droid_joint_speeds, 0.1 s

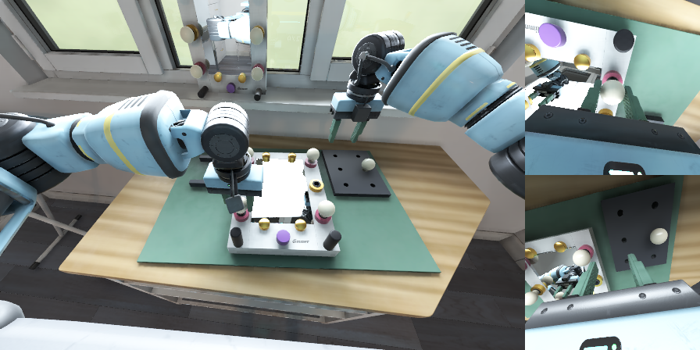R joints 127 23 -84 58 -91 98 32, 661 -201 155, 0 0 -100, 7 -100 0, 55. L joints 122 27 -87 111 90 -92 83, 450 75 94, 0 0 -100, 2 100 0, 38. Torso joints 320. Base. Camera 220 5 459, 67 5 -74, 7 -100 0

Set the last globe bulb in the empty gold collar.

[-0.08, 0.21, -0.07, -0.10, -0.07, -0.02, -1.03, 0.50, -0.04, -0.01, 0.04, -0.01, -0.02, -0.04, -1.96, 0.68, 0.000, 0.000, 0.000, 0.00]
